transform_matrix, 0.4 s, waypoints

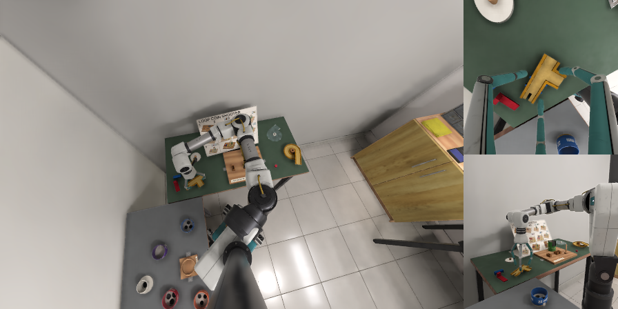R 436 -106 43, 1 0 -100, -98 20 -1, 84, tips 0 -40 200, 45 26 200, -46 26 200. Base. Head -48 64. Camera 55 -53 1048, 29 -32 -90, -74 -67 0
matrix: -0.200 -0.980 0.008 0.436 -0.980 0.200 0.000 -0.106 -0.002 -0.007 -1.000 0.043; gripper: 0.084; thumb: 0.000 -0.040 0.200; index: 0.045 0.026 0.200; middle: -0.046 0.026 0.200
base: 0.000 0.000 0.000
head: -0.838 1.118

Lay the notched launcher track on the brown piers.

matrix: -0.200 -0.980 0.008 0.436 -0.980 0.200 0.000 -0.105 -0.001 -0.007 -1.000 0.036; gripper: 0.088; thumb: 0.000 -0.036 0.200; index: 0.050 0.029 0.199; middle: -0.051 0.029 0.200
head: -0.836 1.118
